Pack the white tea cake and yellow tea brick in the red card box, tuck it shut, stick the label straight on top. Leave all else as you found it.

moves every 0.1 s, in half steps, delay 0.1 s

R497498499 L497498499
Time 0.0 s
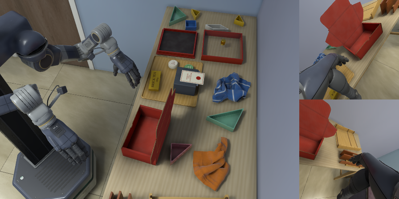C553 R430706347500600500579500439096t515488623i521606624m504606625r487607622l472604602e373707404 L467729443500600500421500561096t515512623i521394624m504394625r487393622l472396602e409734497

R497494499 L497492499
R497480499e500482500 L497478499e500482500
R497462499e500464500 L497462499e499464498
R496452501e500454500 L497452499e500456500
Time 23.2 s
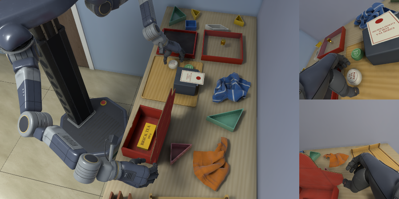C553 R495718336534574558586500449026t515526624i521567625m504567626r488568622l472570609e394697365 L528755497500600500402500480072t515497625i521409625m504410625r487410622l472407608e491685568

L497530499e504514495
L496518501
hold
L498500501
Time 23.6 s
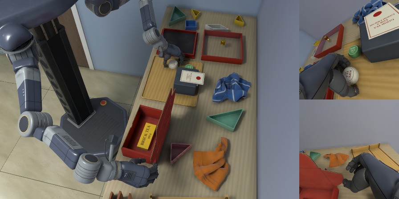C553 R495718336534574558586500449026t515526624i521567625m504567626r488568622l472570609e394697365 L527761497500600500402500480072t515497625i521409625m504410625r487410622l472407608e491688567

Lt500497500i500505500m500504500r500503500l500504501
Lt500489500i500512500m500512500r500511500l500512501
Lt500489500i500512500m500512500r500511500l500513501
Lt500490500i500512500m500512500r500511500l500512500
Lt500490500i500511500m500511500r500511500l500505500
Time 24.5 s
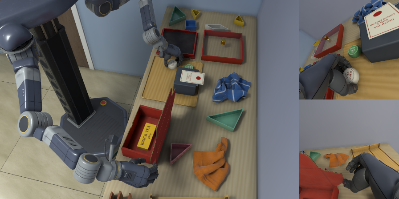C553 R495718336534574558586500449026t515526624i521567625m504567626r488568622l472570609e394697365 L527761497500600500402500480050t515486624i521422625m504422625r487427622l472424609e491688567

Lt501486498i500510499m500507499l500501500
Lr500502500l500503500
Lt500487499
hold
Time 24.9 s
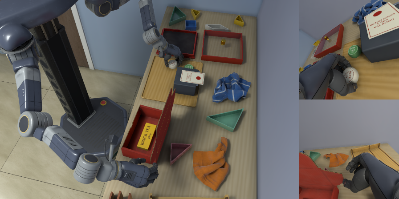C553 R495718336534574558586500449026t515526624i521567625m504567626r488568622l472570609e394697365 L527761497500600500402500480047t516485624i521423625m504423625r487429622l472427609e491688567

L498494501
L498474501
L497450499
L495428489e511462495
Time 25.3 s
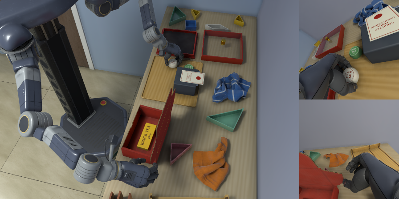C553 R495718336534574558586500449026t515526624i521567625m504567626r488568622l472570609e394697365 L527755497500600500402500480047t515485625i521423625m504423625r487429622l472427609e491685568

L490418475e522456483
L486418461
L482426452500502500500
L475446435500508500500e544482443
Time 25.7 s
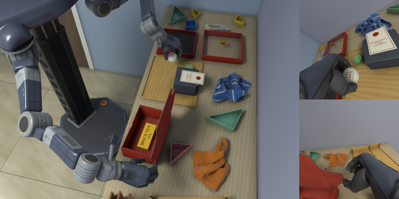C553 R495718336534574558586500449026t515526624i521567625m504567626r488568622l472570609e394698365 L525738489500600500402500480047t515485625i521423625m504423625r487429622l472427609e497678563

L469468417500512500500e553490418
L466486404500512500500e555500407
L464498398498514501500e547508395
L461502398498516501500e537508392
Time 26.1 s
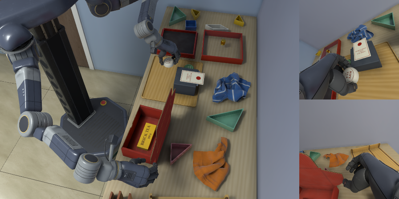C553 R495718336534574558586500449026t515526624i521567625m504567626r488568622l472570609e394697365 L519734472500600500401500489047t515485625i521423625m504423625r487429622l472427609e505676549

L463500400500516500500e530508395
R497498502 L463500400500516500500e519510390
L463502400499514498500e511508393
L463500400499514498500e502504394
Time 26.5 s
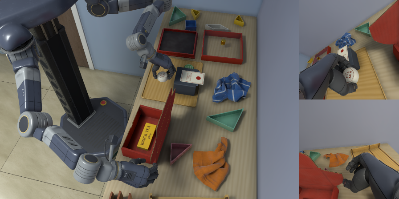C553 R495718336534574558586500449026t515526624i521567625m504567626r488568622l472570609e394697365 L510735446500600500400500502047t515485625i521424625m504423625r487429622l472427609e512678519

L463500400498516501500e494500400
L463500400498516501500
L464500401499516498500
L464500401499514498500e475504410
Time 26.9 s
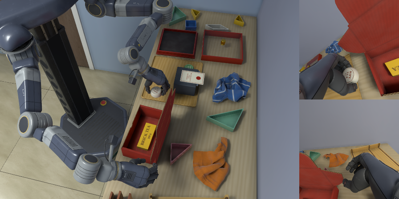C553 R495718336534574558586500449026t515526624i521567625m504567626r488568622l472570609e394697365 L502735423500600500401500514047t515485625i521424625m504423625r487429622l472427609e510679497

Re506498501 L465500400498514501500e469498412
L464500401498516501500e464500416
L464500401499516498500e458502417
L465498400499516498500e452498419
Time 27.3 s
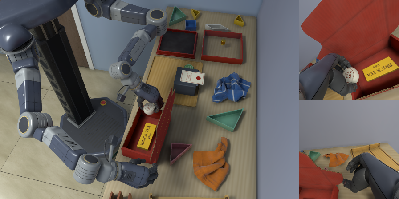C553 R495718335534574558586500449026t515526624i521567625m504567626r488568622l472570609e394698365 L494735401500600500403500525047t515485625i521424625m504423625r487429622l472427609e502679478

L467500409497514499500e450502427
L479498444497508499500
hold
hold
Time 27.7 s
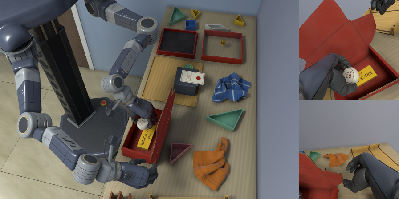C553 R495718335534574558586500449026t515526624i521567625m504567626r488568622l472570609e394697365 L489735387500600500405500531047t515485625i521424625m504423625r487429622l472427609e495679468

hold
hold
hold
L499500503
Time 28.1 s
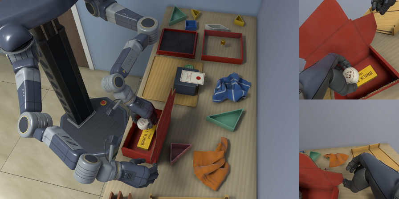C553 R495718336534574558586500449026t515526624i521567625m504567626r488568622l472570609e394698365 L489735388500600500405500531047t515485625i521424625m504423625r487429622l472427609e495679469

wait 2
L501498504
hold
Lt499486498
L503508501
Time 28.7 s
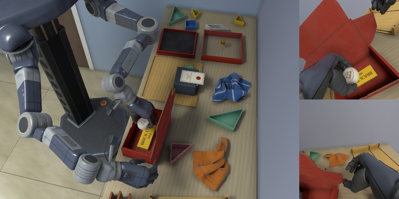C553 R495718335534574558586500449026t515526624i521567625m504567626r488568622l472570609e394697365 L489736388500600500405500531047t515485625i521424625m504423625r487429622l472427609e495679469

L512528497
L515546494
L509558499
L503558501
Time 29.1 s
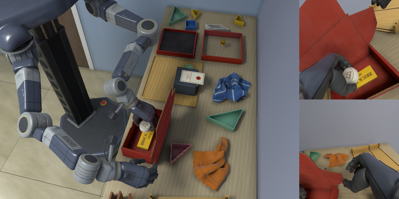C553 R495718335534574558586500449026t515526624i521567625m504567626r488568622l472570609e394697365 L492743386500600500405500531047t514485624i521424625m504423625r487429622l472427609e494684468

L499554503t502486498e493524497
L499544503e494518499
L499530503e496514501
L499516503t500493499i500504499m500503499
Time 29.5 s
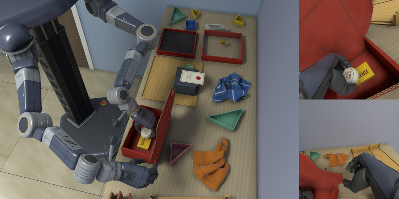C553 R495718335534574558586500449026t515526624i521567625m504567626r488568622l472570609e394697365 L492755386500600500405500531047t515485624i521424625m504423625r487429622l472427609e493689468

L499506503t499500500i500501500m500500501
Lt499501500i500498500m500498500r500498500l500498500
Lt499502500i500497500m500497500r500497500l500497500
Lt500503500i500496500m500496499r500495500l500495500
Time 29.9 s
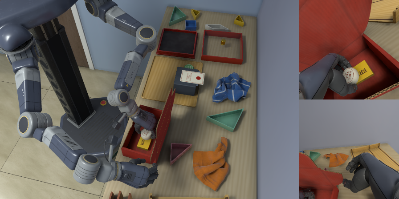C553 R495718335534574558586500449026t515526624i521567625m504567626r488568622l472570609e394697365 L492756386500600500405500531050t514487624i521423625m504422626r487429622l472427609e493689468

Lt500506500i500494500m500494500r500490500l501492500
Lt501504500r500488500l501491500
Lt501502500
Ll500496500
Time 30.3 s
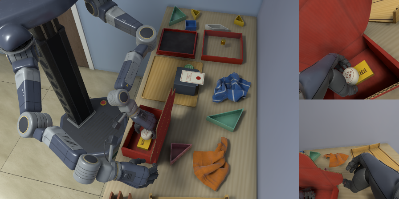C553 R495718335534574558586500449026t515526624i521567625m504567626r488568622l472570609e394697365 L492756386500600500405500531061t514492625i521416625m504416626r487419622l473418610e493689468

Ll500497500
Lt500499500
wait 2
L499468503
L498436504
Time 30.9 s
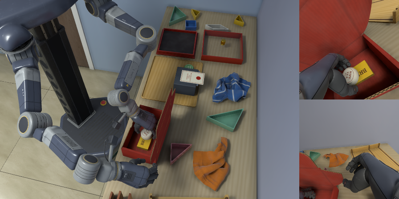C553 R495718335534574558586500449026t515526624i521567625m504567626r488568622l472570609e394697365 L492755386500600500405500531061t515491624i521416625m504415626r487414622l473413609e493688468

L495418511498500501500e514462510
L490416521494500502500t500496500i500504500m500504500r500504500l500503500e521460520
L497428548485496503500t500488500i500512500m500512500r500512500l500511500e541472552
L504446577476492507500i500512500m500512500l500511500e557490587
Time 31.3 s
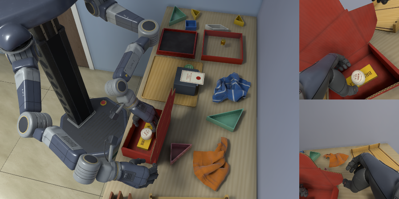C553 R495718335534574558586500449026t515526624i521567625m504567626r488568622l472570609e394697366 L491740388500600497405501531060t515490624i521416625m504416626r487415622l473414610e496682470

L514458595468490507500t500489500i500512500m500513500r500512499l500510499e559498607
L519466598464490508500t500492500i500505500m500506500r500506499l500504500e552506622
L525470597465490509500t500497500i500505500m500505500r500506500l500504500
L535468590465490509500t500497500r500503500l500504500
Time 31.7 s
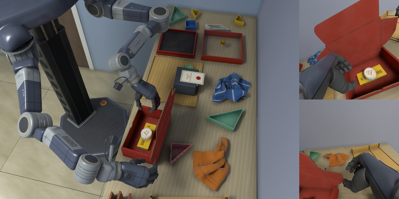C553 R495719336534574558586500449026t515526624i521567625m504567626r488568622l472570609e394698365 L493730406496597475403503524032t515477625i521430625m504431626r487429621l473426609e509681493

L547470582465490509500t500497499m500503499e510530646
L556472575464490508500t500498500m500500499e493530645
L565472567466492507500e478532641
L568474557468492507500m500499500e466536620
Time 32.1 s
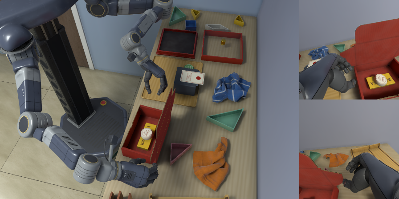C553 R495718336534574558586500449026t515526624i521567625m504567626r488568622l472570609e394697365 L503723423493586449401502516026t515474624i521433625m504433625r487432621l473430609e511687525

L568480536477494506500e471526581
L564488512485496503500e482514541
L560494488491496501500e498502504
L552498474
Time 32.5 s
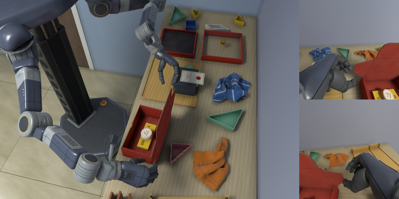C553 R495718336534574558586500449026t515526624i521567625m504567626r488568622l472570609e394697365 L520718430492574434401500511026t515474625i521433625m504432625r487432621l473430609e506692544

L530498480
hold
hold
L498498504
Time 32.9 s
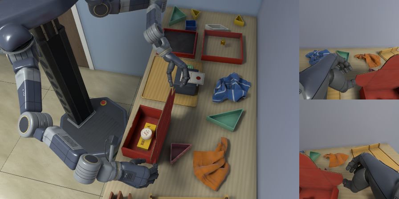C553 R495718336534574558586500449026t515526624i521567625m504567626r488568622l472570609e394697365 L525718426493574433401500511026t515474625i521433625m504432625r487432621l473430609e507692541

R498500504 L497502499
R503508515 L494510487
R508516526 L491516477
R509518530 L490518471
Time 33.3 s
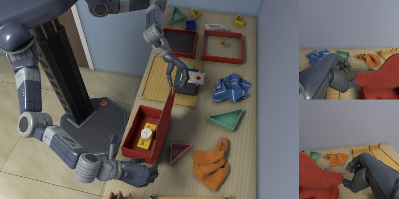C553 R496720338534574558586500449026t515526624i521567625m504567626r488568622l472570609e394700366 L525719424493574433401500511026t515474625i521433625m504432625r487432621l473430609e507693539

R507518532 L487520470
R507518532 L488520472e506506467
R508516529 L489518474500500500500
R504510519 L493510486
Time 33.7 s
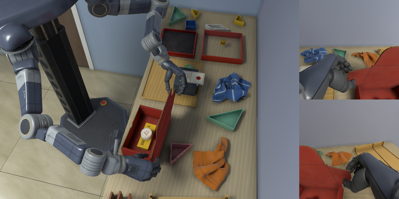C553 R498724344534574558586500449026t515526624i521567625m504567626r488568622l472570609e392704367 L523724418493574433401500511026t515474625i521433625m504432625r487432621l473430609e508695532

hold
L498498501
Rt500504500i500496500m500495500r500496500l500496500 Lt500495500i500504500m500504500r500504500l500504500
Rt500505500i500495500m500494500r500495500l500495500 Lt500494500i500505500r500505500l500505500
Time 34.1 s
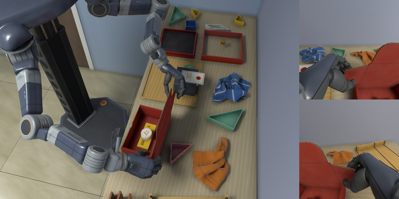C553 R498725346534574558586500449026t515526624i521567625m504567626r488568622l472570609e392705368 L522725416493574433401500511026t515474625i521433625m504432625r487432621l473430609e508696531

Ri500495500m500494499r500495500l500495500 Lt500494500i500505500m500504500r500505500l500505500
Rt500504500i500495500m500494499r500495500l500495500 Lt500495500i500505500m500504500r500505500l500505500
Rt500503500i500495500m500495500r500495500l500495500 Lt500495500i500505500m500504500r500505500l500505500
Rt500503500i500494500m500496500r500495500l500495500 Lt500495500i500505500m500505500r500505500l500505500
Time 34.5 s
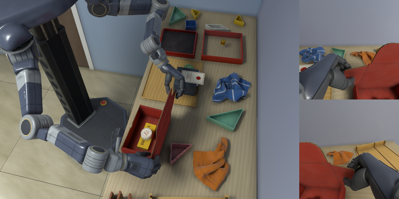C553 R498725346534574558586500449012t515532624i521560626m504558625r488560622l472563609e392705368 L522725416493574433401500511011t515466625i521440626m504439625r487440622l472438609e508696531

Rt500504500i500494500m500495500r500494500l500495500 Lt500495500i500506500m500505500r500505500l500505500
Rt500504500i500494500m500495500r500494500l500495500 Lt500495500i500506500m500505500r500505500l500505500
Rt500504500i500494500m500495500r500494500l500495500 Lt500499500i500506500m500505500r501500500l500505500
Rt500504500m500496500r500500499l501495500 Lm500505500l500505500
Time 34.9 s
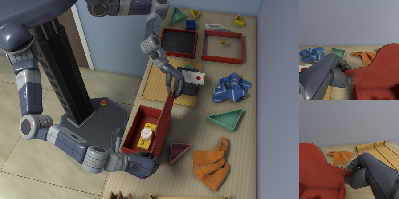C553 R499725346534574558586500449003t515536624i521554626m504554626r487555622l472557609e392705368 L522725416493574433401500511003t515463625i521446626m504444625r487443622l472443609e508696531

Rt500504498i500497498m500499499r500498499l501493500 Lt500500499m500505500r500499499
Rt501512496i499495497m500498498r500497499 Lt501489497i499504498m500501499r500501499l500505500
Rt502518493i499492496m500496497r500497499 Lt502481494i499507497m501501498r500502499
Rt502519493r501497499 Lt502475490i499510495m501503497
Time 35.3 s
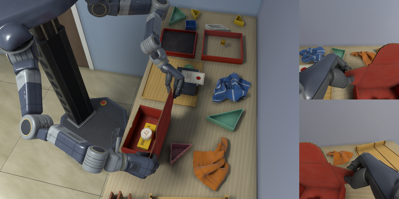C553 R499725346534574558586500449000t515537624i521551625m504553625r487554622l473550609e392705368 L522725416493574433401500511000t515462625i521449626m504446626r488443621l472449609e508696531

Ri499490496m501494497r501496499 Lt502478491i499512495m501505497
Rr501497499 Lt502480492m500506497e491536497
R498498501501500502500 Lr500502499e478572489
Ri500490496r500497498 Le469584483
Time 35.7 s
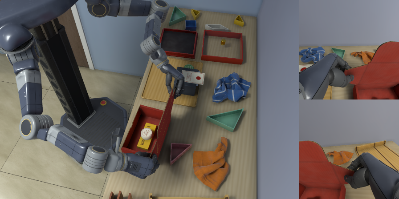C553 R499725346534574558586500449000t515538624i520551625m505552625r488553622l473549609e392705368 L522725416492574433401500511000t515460624i522448626m504445625r488443621l472451609e506703530

R498498501500500500500m500495498 L498498501e465580478
Le461574476
Le458570471
Le457564466
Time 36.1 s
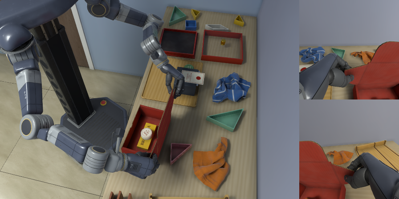C553 R499725346534574558586500450000t515538624i521551625m504552625r487553621l473549609e392704368 L522725416492574433401500511000t515460624i522448626m504445625r488443621l472451609e498720525

Le456560465
Le455552463
Le454546461
Le454540461
